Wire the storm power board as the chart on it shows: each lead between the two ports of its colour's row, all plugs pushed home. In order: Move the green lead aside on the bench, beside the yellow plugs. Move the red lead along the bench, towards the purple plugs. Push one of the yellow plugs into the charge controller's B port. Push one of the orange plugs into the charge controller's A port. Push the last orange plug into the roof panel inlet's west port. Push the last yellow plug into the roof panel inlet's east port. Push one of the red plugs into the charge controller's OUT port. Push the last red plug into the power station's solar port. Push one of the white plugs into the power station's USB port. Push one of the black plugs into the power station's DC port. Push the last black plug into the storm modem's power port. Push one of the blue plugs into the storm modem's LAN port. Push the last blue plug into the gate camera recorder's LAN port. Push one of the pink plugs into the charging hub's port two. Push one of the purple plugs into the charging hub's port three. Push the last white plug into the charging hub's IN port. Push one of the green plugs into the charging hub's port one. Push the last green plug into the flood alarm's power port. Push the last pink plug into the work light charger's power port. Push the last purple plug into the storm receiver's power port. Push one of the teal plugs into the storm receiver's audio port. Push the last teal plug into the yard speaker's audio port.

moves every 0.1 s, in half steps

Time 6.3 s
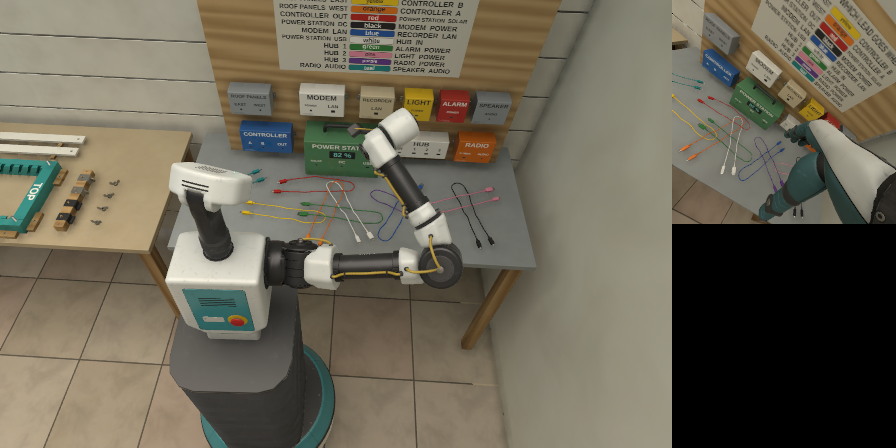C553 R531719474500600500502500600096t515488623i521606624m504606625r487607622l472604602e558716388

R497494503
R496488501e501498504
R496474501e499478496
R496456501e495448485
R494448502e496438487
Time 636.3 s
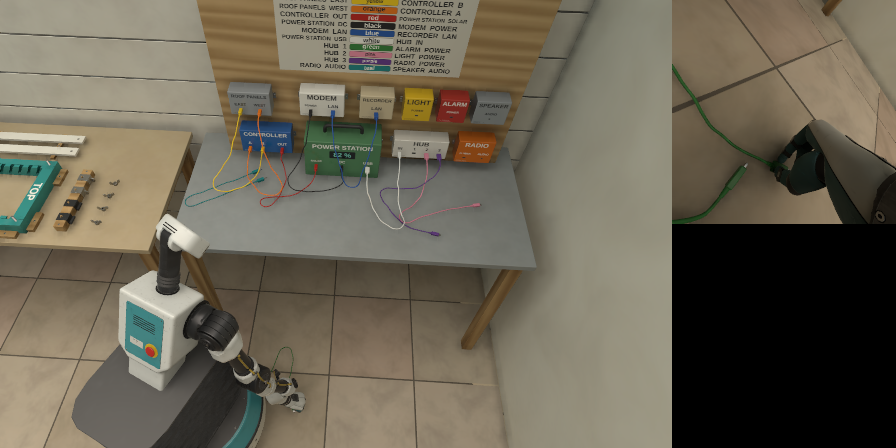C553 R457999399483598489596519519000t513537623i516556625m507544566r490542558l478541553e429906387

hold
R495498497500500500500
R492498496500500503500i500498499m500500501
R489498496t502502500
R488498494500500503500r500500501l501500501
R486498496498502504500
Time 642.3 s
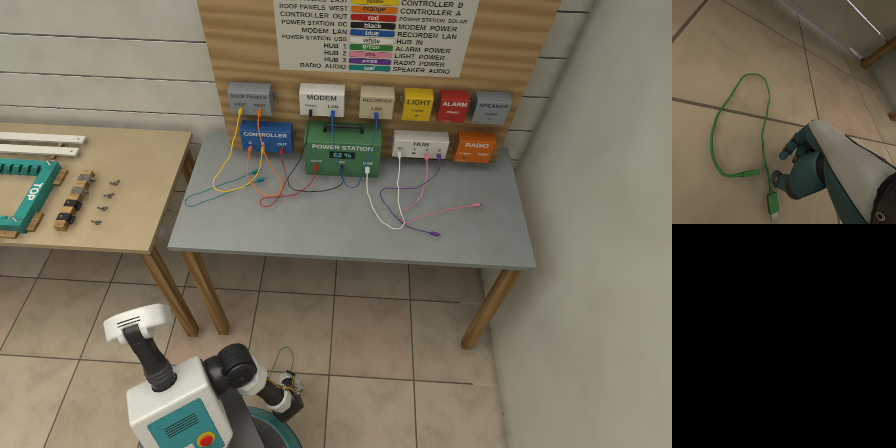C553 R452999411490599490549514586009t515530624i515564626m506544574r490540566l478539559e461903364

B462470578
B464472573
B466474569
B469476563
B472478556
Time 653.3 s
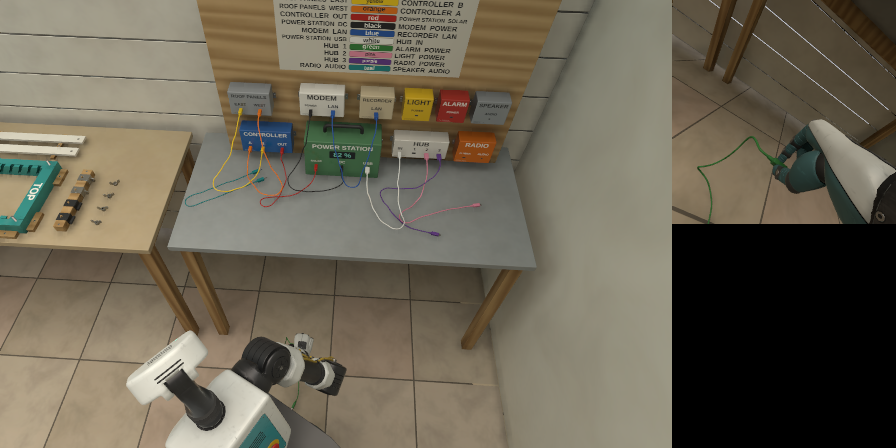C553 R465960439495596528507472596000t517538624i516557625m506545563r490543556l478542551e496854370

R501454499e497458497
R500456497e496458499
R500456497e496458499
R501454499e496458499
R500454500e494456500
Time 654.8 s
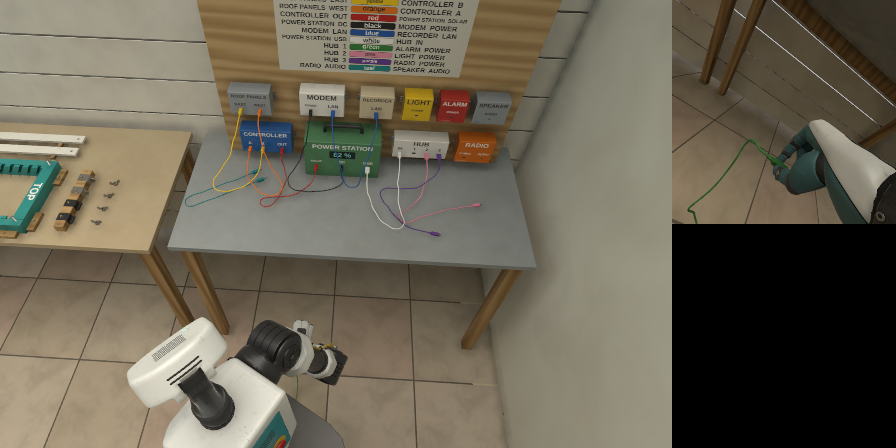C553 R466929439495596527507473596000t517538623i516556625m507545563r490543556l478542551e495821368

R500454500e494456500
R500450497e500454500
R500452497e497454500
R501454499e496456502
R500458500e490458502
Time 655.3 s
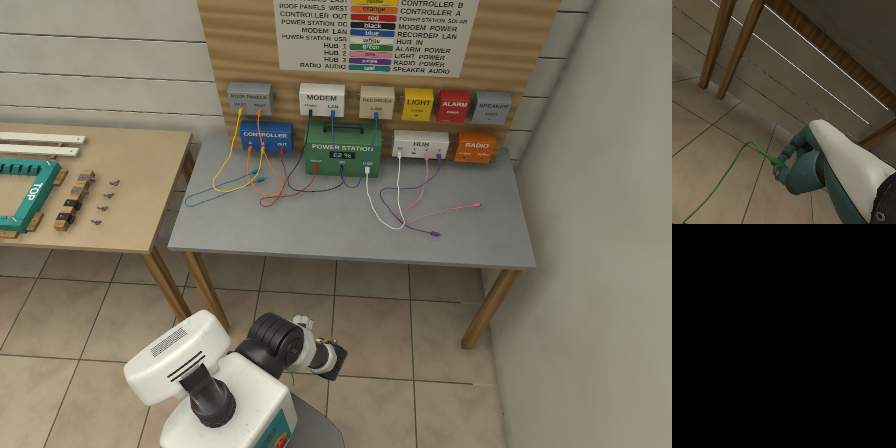C553 R466917439495596527507473596000t516538623i516556625m507545563r490543556l478542551e494810368

R501462499e485460502
R500468497e482464502
R500476497500500497500e487474502
R499486499e494488503
hold
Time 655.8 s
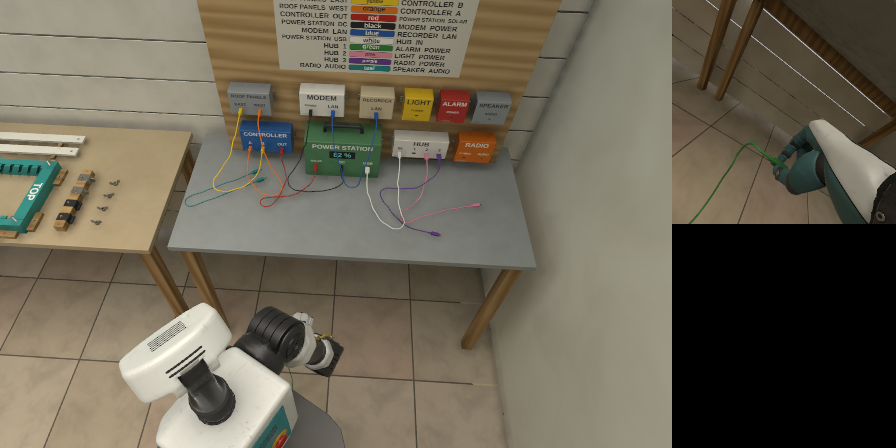C553 R466912438496596527507473596000t516538623i516557625m507545563r490543556l478542551e491803368

Rt500512496
hold
hold
hold
hold
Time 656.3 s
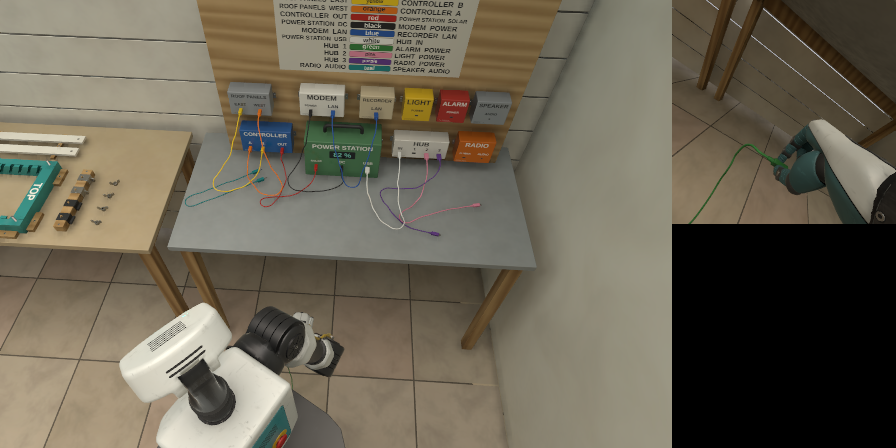C553 R466912438496596527507473596000t515538623i516556625m507545563r490543556l478542551e492803368

R499496499
hold
hold
hold
hold
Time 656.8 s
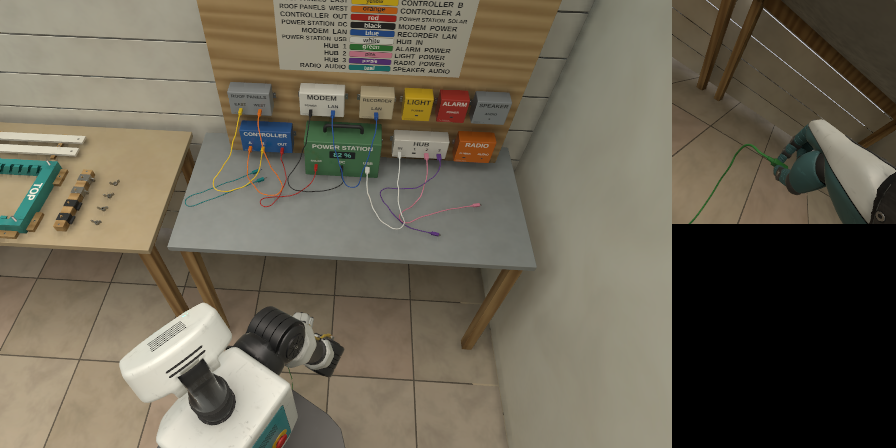C553 R466912438496596527507473596000t515538623i516556625m507545563r490543556l478542551e492803368

hold
R495490509499494504500
R491482519499486507500
R487474529499478510500
R484470529498472511500
R483466530496470513500
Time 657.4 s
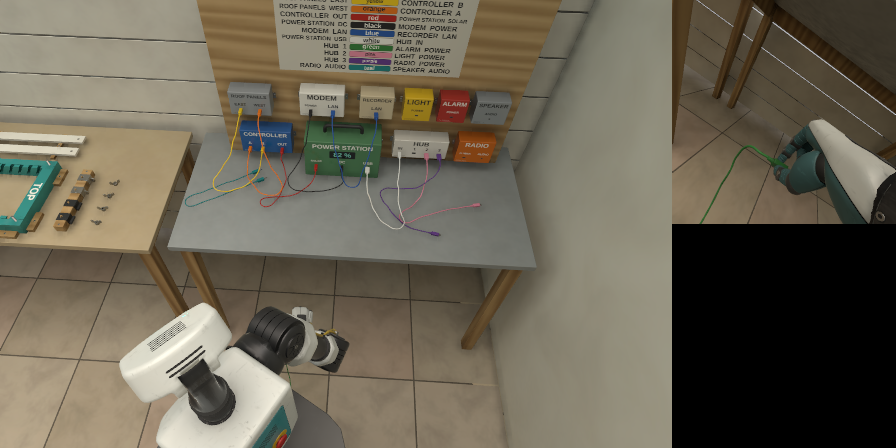C553 R464908443487596525495474597000t515538623i516556625m507545563r490543556l478542551e496800371

R483464525493468513500
R481462521493468513500
R481462515493468510500
R482462508492468509500
R485460505492466509500
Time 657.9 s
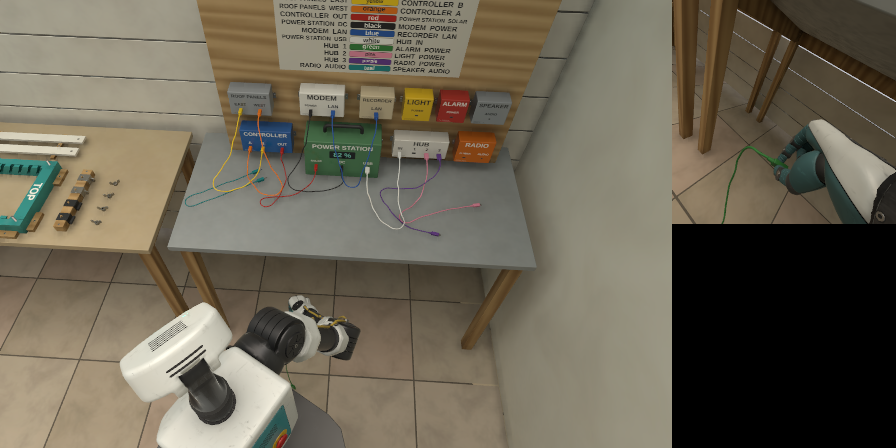C553 R459900447472595514471478593000t515538623i516556625m507545563r490543556l478542551e504795377

R487460499490466507500
R486460495489468506500
R487460491487468505500
R490458488489466503500
R491458483487466502500
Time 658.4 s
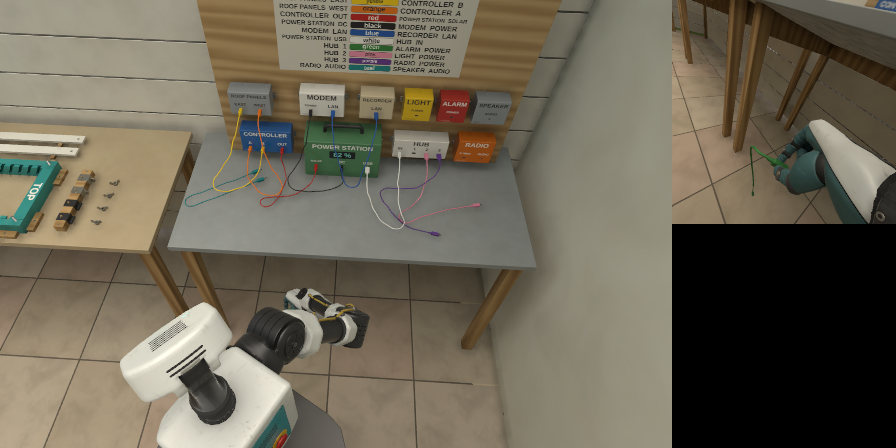C553 R457891446467594496447485583000t515538623i516556625m507545563r490543556l478542551e510788383

R494460480487468502500
R495462479486468501500
R492460479490468499500
R482460481499468499500
R468460484506468500500
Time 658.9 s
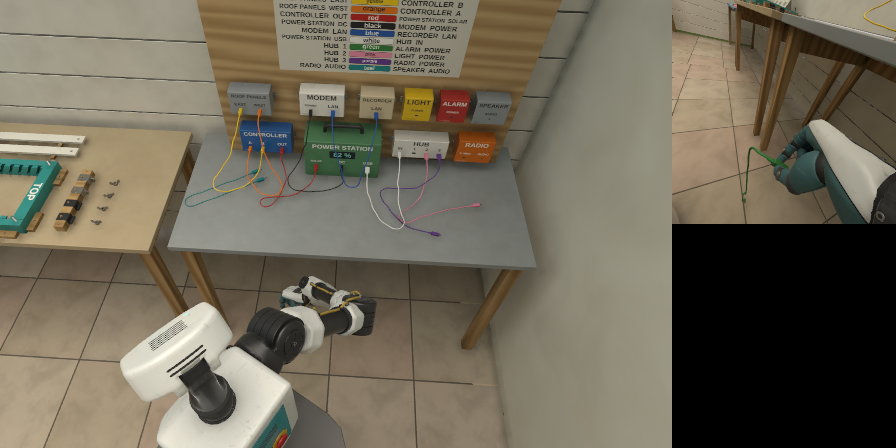C553 R456883441470593480427491568000t515538623i516556625m507545563r490543556l478542551e515781388

R457462490513472501500
R456466495516476501500
R459470497514482502500
R466474499511486502500
R477482498509492502500
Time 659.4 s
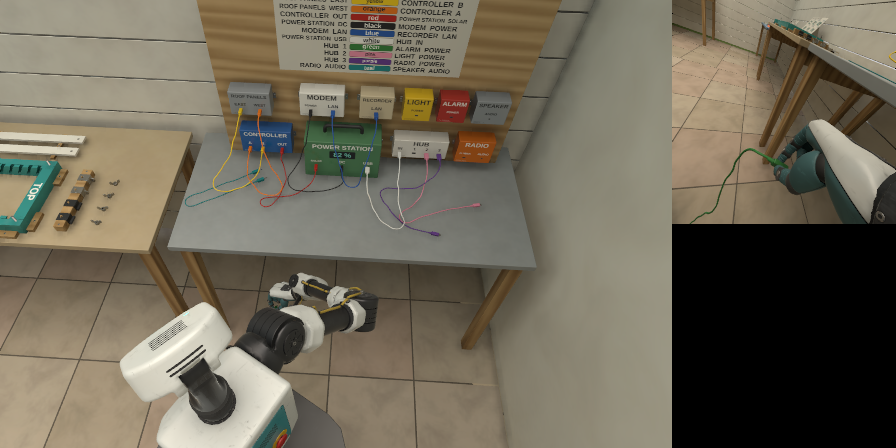C553 R447876439473595484415484550000t515538623i516556625m507545563r490543556l478542551e516779389

hold
hold
hold
hold
hold
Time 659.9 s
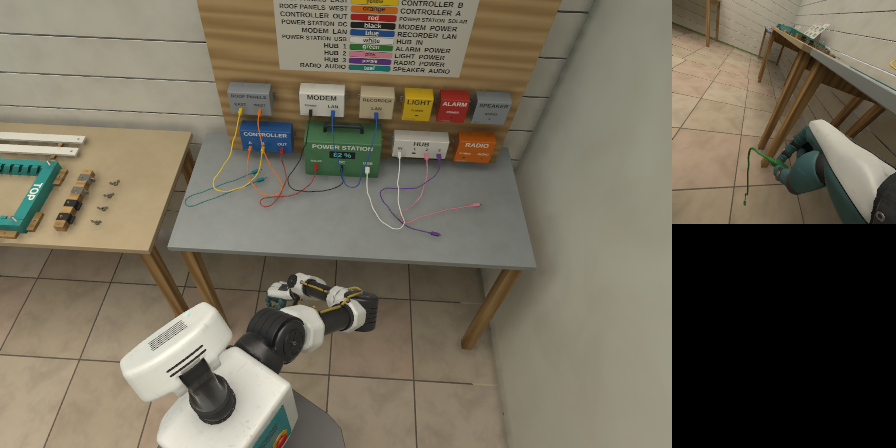C553 R445875439473595486414482547000t515538623i516556625m507545563r490543556l478542551e516779389

hold
R496496499
hold
hold
Ri502486494
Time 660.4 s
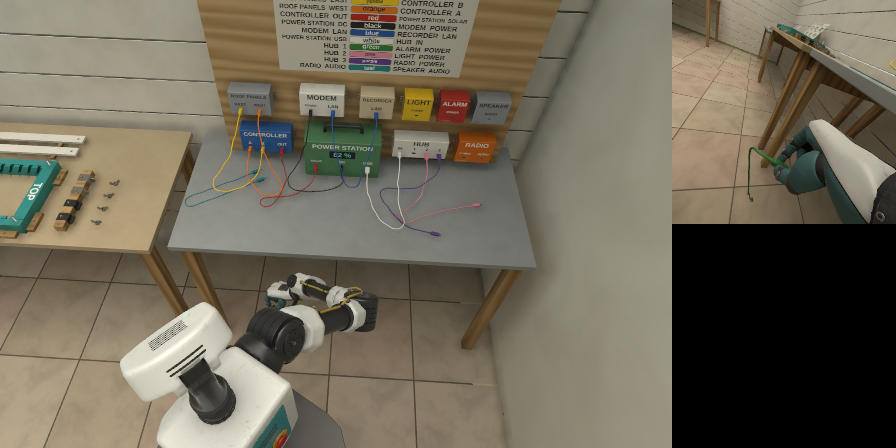C553 R445874439472595486414482547000t515538623i516556625m507545563r490543556l478542551e516779389

hold
R499498499
hold
hold
R486488498503496500500
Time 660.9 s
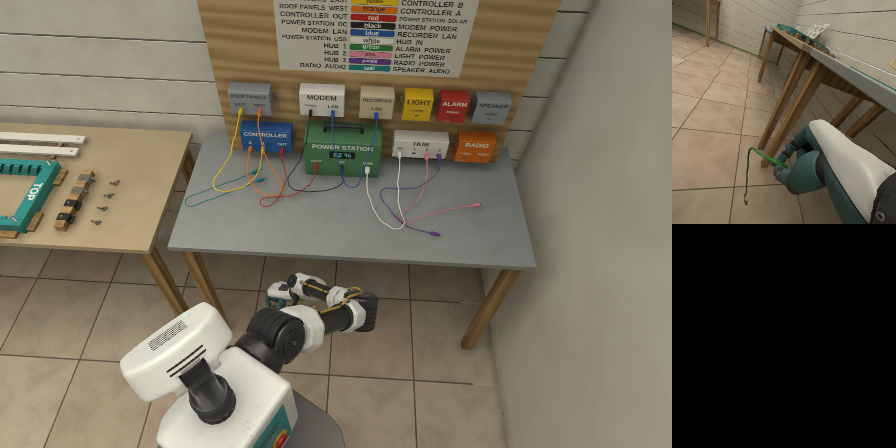C553 R445875439472595486414482547000t515538623i516556625m507545563r490543556l478542551e516779389

R473478497507492501500
R463470496511488502500
R459466495512486505500
R453462495510486507500
R449458494507488507500
